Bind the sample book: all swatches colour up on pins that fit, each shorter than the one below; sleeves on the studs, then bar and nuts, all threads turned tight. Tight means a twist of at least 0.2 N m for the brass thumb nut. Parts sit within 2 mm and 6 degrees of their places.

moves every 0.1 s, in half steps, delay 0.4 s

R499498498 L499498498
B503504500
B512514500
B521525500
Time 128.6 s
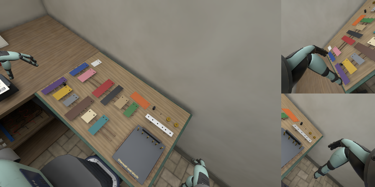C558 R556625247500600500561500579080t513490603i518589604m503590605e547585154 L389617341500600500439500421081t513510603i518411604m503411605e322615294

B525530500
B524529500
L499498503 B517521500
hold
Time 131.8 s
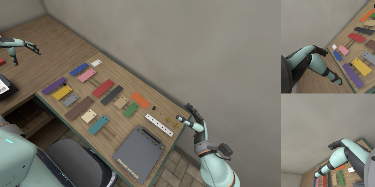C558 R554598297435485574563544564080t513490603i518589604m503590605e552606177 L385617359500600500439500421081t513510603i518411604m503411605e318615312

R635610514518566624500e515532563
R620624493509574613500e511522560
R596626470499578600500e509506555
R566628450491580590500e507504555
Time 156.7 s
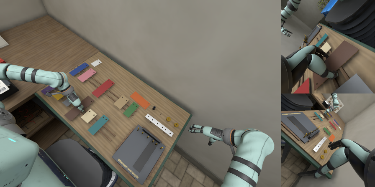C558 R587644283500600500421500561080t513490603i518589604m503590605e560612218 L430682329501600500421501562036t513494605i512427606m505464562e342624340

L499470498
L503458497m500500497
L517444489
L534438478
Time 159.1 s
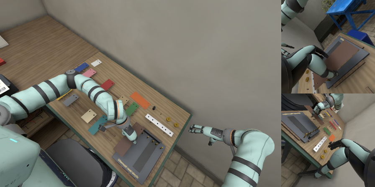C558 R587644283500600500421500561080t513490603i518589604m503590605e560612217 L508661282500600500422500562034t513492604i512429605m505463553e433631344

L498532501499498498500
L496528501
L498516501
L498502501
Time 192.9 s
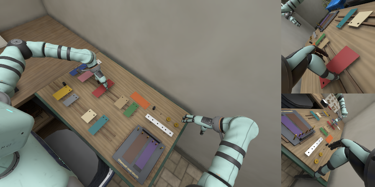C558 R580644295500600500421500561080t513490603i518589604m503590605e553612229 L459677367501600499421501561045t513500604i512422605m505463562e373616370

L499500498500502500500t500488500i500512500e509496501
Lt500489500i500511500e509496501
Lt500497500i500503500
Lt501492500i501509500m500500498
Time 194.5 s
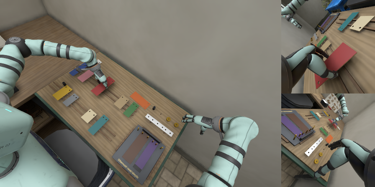C558 R580644295500600500421500561080t513490603i518589604m503590605e553612229 L461670364501600499421501562034t512493604i512430605m505463556e373613370

L557490410
L554490409
L554490409
L555490411
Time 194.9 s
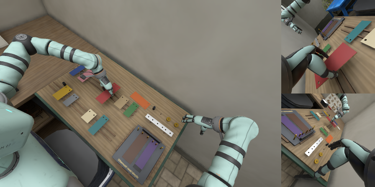C558 R580644295500600500421500561080t513490603i518589604m503590605e553612229 L473665346500600499421501562034t512493605i512430605m505463554e383608370

L555490411e585486476
L555490411e587482469
L555490411
L555488411
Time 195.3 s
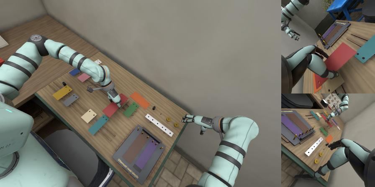C558 R580644295500600500421500561080t513490603i518589604m503590605e553612229 L486664327500600499421501562035t512493605i512430605m505462552e399606369

L555490411
L555490411
L555488411
L554490414
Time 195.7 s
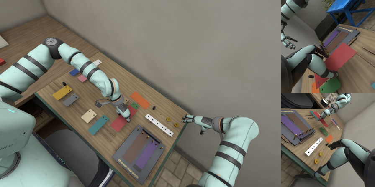C558 R580644295500600500421500561080t513490603i518589604m503590605e553612229 L499662307500600499421501562035t512493605i512430605m505462552e419602362

L544502428499498498500
L531514449
L516526474
L502532495
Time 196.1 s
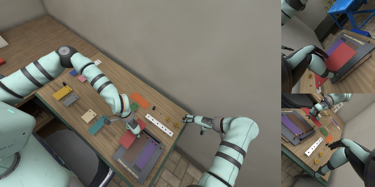C558 R580644295500600500421500561080t513490603i518589604m503590605e553612229 L511661287500600499422500562035t512493605i512430605m505462552e436600350

L496532501
L496526501e503516497
L497516499
hold
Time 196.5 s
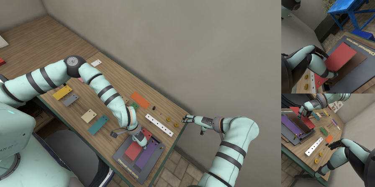C558 R580644295500600500421500561080t513490603i518589604m503590605e553612229 L517666278500600499421501561035t512493605i512430605m505462552e445603340

hold
hold
hold
hold
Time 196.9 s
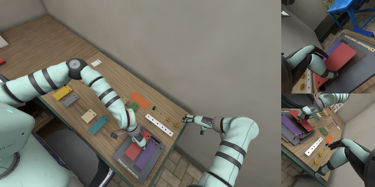C558 R580644295500600500421500561080t513490603i518589604m503590605e553612229 L517671278500600499421501561035t512493605i512430605m505462552e446606339

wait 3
L496496500
hold
hold
L496500500502500499500
L496502500504500499500
L496504500
L497506499
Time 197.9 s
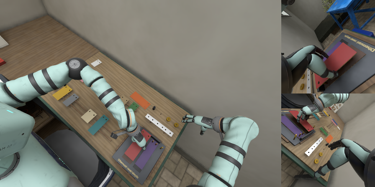C558 R580644295500600500421500561080t513490603i518589604m503590605e553612229 L517671278501600499421501561035t512493605i512430605m505462552e446606339

L497506499
L496506500
hold
hold
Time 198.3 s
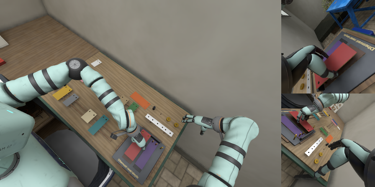C558 R580644295500600500421500561080t513490603i518589604m503590605e553612229 L517672278501600500421501561035t512493605i512430605m505462552e446606339

hold
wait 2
L497506499
L497516499
L496520500498500501500
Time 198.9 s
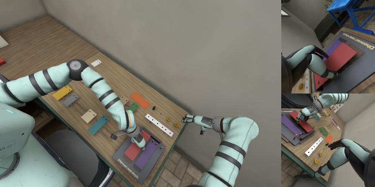C558 R580644295500600500421500561080t513490603i518589604m503590605e553612229 L517674278501600500421501561035t512493605i512430605m505462552e446607339

L496518500t500487499i501511499
L497510499t500496500i500504500
Lt500501500i500499500
Lt500502500i500499500
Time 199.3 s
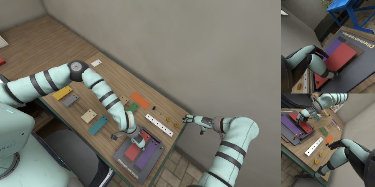C558 R580644295500600500421500561080t513490603i518589604m503590605e553612229 L517676278501600500421501561035t512493605i512430605m505462552e446609339

Lt500502500i500498500
Lt500502500i500498500
Lt500503500i500497500
Lt500502500i500497500m500501503
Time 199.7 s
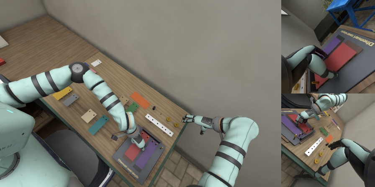C558 R580644295500600500421500561080t513490603i518589604m503590605e553612229 L517679278501600499421501561037t512494605i512428605m505462552e446611339

Lm500502506
L496494500m500501507
L496482500m500501506
L496466501i501500500m500500504
L492452507m500500503
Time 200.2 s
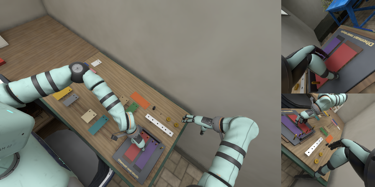C558 R580644295500600500421500561080t513490603i518589604m503590605e553612229 L517679278501600499421501561041t512497605i512425605m505462553e446611339

L481446518t500499500
L459462542
L440482565t501498500i500503500
L430494578e433490564
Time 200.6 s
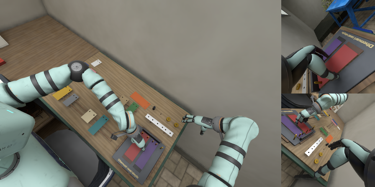C558 R580644295500600500421500561080t513490603i518589604m503590605e553612229 L517675278501600499421501561041t512498604i512424605m505464560e446609339

L430498582t501493500i500508500m500500499
L430500582t500497500i500502500m500500501
L429502580t500495500i500506500m500499500
L426502579t500501500i500498500m500500501
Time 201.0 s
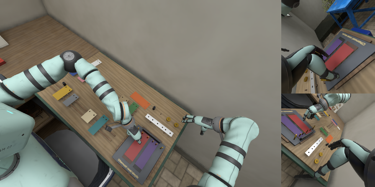C558 R580644295500600500421500561080t513490603i518589604m503590605e553612229 L510668287501600500421501561040t512497604i513425605m505464562e438603348

L427500581t500501500
L427500581
L429502580
L430502582
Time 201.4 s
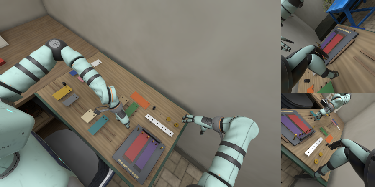C558 R580644295500600500421500561080t513490603i518589604m503590605e553612229 L495668305502600499421502561033t513493605i513430605m505464562e420602361

L428502583
L427502581
L429502580e419504498
L430500582e422500493
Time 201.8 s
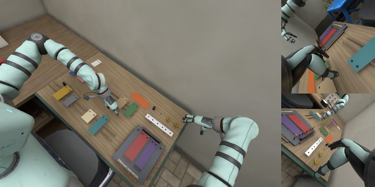C558 R580644295500600500421500561080t513490603i518589604m503590605e553612229 L479668323501600499421502561035t513493605i513429605m505464563e398604369

L430500582e431502489
L430502582
L429502580
L430500582
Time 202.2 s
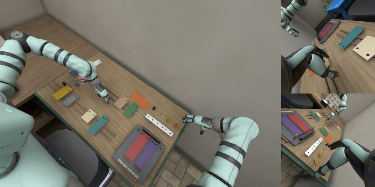C558 R580644295500600500421500561080t513490603i518589604m503590605e553612229 L464669341501600499421501561035t513493605i513428605m505464563e378605370

L430500582
L429502580
L431500580
L431500580e487498494
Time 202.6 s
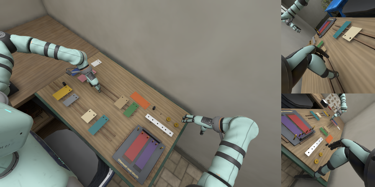C558 R580644295500600500421500561080t513490603i518589604m503590605e553612229 L449669359501600499421501561035t513493605i513428605m505464563e362606367

L431500580e495498498
L432500582
L433500579
L440502570501500502500
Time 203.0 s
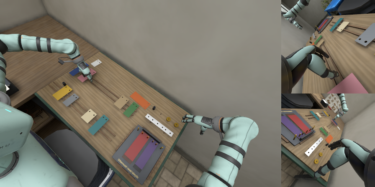C558 R580644295500600500421500561080t513490603i518589604m503590605e553612229 L434669377501600499421502561035t513493605i513428605m505464563e354606364

L452504556e512534508
L469512534e506544504
L484522515501500502500e509540505
hold
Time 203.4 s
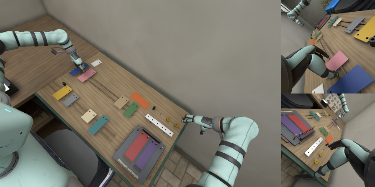C558 R580644295500600500421500561080t513490603i518589604m503590605e553612229 L419670395501600499421502561035t513493605i513428605m505464563e352607363

L499502498
hold
hold
hold
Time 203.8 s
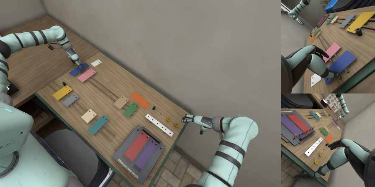C558 R580644295500600500421500561080t513490603i518589604m503590605e553612229 L412673404501600499421502562035t513493605i513428605m505464563e353614364

L499498498
hold
L501498497
hold
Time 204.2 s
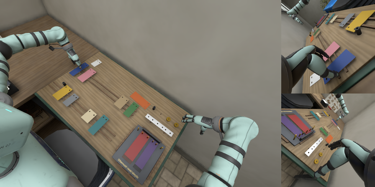C558 R580644295500600500421500561080t513490603i518589604m503590605e553612229 L412674404501600499421501562035t513493605i513428605m505464563e353614364

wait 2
L500508496
L500518496
L500522496e504524500
L500520496501498497500e503526501
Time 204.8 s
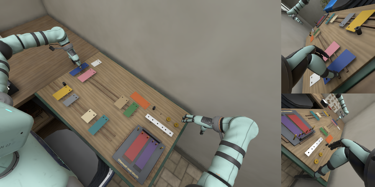C558 R580644295500600500421500561080t513490603i518589604m503590605e553612229 L412674404500600499421501562035t513493605i513428605m505464563e353614364

L499518498e505522502
L499516498e507520501
L499510496e505518502
Le503512501
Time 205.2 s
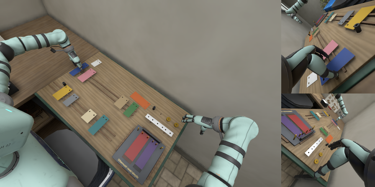C558 R580644295500600500421500561080t513490603i518589604m503590605e553612229 L412678403501600499421501561035t513493605i513428605m505464563e353617364

hold
Lt500497500i500503500
L499496498t500492500i500509500
Lt500488500i500512500
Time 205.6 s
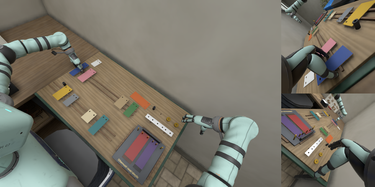C558 R580644295500600500421500561080t513490603i518589604m503590605e553612229 L412682403502600499421502561035t513493605i513428605m505464563e353621363

Lt500489500i500510500
Lt500497500i500503500m500500499
Lt500492499i501509499m500500497
Lt501486497i502514497
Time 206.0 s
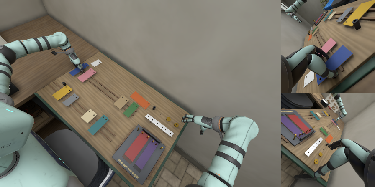C558 R580644295500600500421500561080t513490603i518589604m503590605e553612229 L412682403502600499421502561029t513490605i513433605m505464563e353621363

Lm500500497
L499490498t501483497i502517496m500500497
L499482498i501516497
L499468496m500500497
L501454493
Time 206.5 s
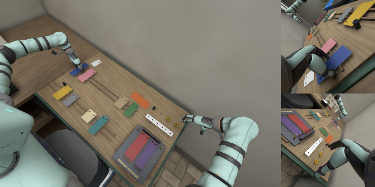C558 R580644295500600500421500561080t513490603i518589604m503590605e553612229 L412681403502600499421502561025t513487605i513435606m505464560e353621363

L515442479
L534440461m500500498
L551456440
L563478425
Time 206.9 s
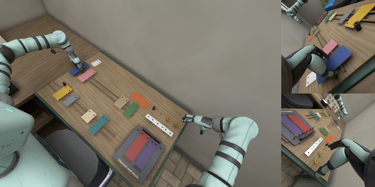C558 R580644295500600500421500561080t513490603i518589604m503590605e553612229 L412678403502600499421502561025t513487604i513436605m505463557e352619363

L570490418m500499498
L570492418
L570492418e527502513
L570494418
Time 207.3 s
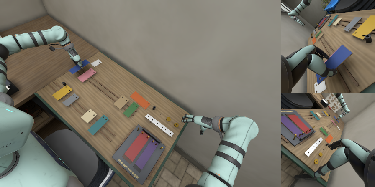C558 R580644295500600500421500561080t513490603i518589604m503590605e553612229 L419667396501600500421501561025t513487604i513436605m505463555e350614362

L572492417
L572492417
L570492418
L570494418
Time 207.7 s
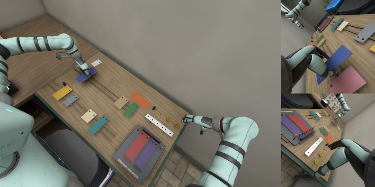C558 R580644295500600500421500561080t513490603i518589604m503590605e553612229 L435666378501600500421501561025t513487604i513436605m505463553e352614363

L570494418
L570492418
L571492420e582504510
L568494418
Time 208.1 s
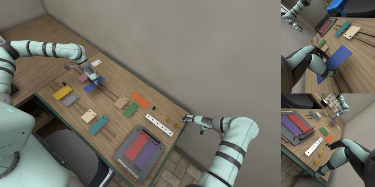C558 R580644295500600500421500561080t513490603i518589604m503590605e553612229 L451665360501600500421501561025t513487604i513436605m505462553e361616367

L568492418
L570492418
L571494420
L571494420
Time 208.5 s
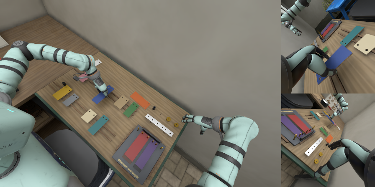C558 R580644295500600500421500561080t513490603i518589604m503590605e553612229 L467664343501600499421501561025t513487604i513436605m505462553e377618370

L568492418
L568492418
L568494418
L569492420499500498500
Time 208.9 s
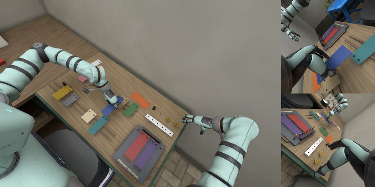C558 R580644295500600500421500561080t513490603i518589604m503590605e553612229 L483663325501600499421501561025t513487604i513436605m505462553e398618369

L569492420
L569494420
L568494418
L568492418
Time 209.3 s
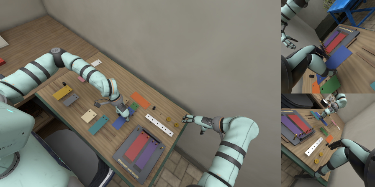C558 R580644295500600500421500561080t513490603i518589604m503590605e553612229 L498662307501600499421501561025t513487604i513436605m505462553e419617362

L569492420
L568494423
L556504434
L541516451e535502436
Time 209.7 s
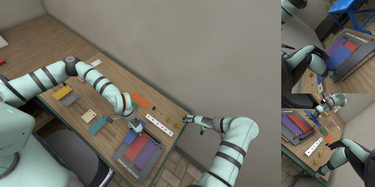C558 R580644295500600500421500561080t513490603i518589604m503590605e553612229 L514661289500600499421501561025t513487604i513436605m505462553e438616349

L522526474e519496462
L506532493e508498484
L498534501e503500492
L496528501e503498492
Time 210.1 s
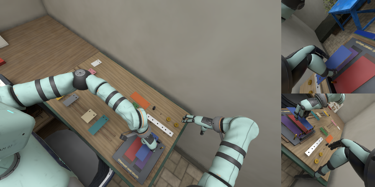C558 R580644295500600500421500561080t513490603i518589604m503590605e553612229 L529661273500600499421501561025t513487604i513436605m505462553e451616331

L496514501e502500495
hold
hold
hold
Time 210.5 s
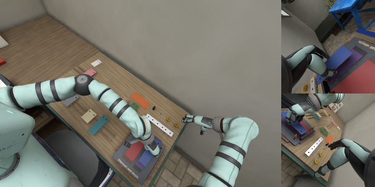C558 R580644295500600500421500561080t513490603i518589604m503590605e553612229 L532668270501600499421501561025t513487604i513436605m505462553e454615326

hold
hold
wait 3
L494496500
hold
